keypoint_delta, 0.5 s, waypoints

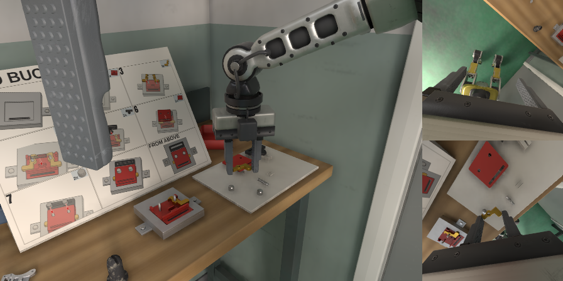R 55 310 534, 0 100 0, 99 0 12, 41. L -80 49 59, 0 100 0, 45 0 89, 110. Camera 369, -1 42 91, 100 3 0

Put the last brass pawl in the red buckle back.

R401500450524500542472500458 L500500500500500500500500500
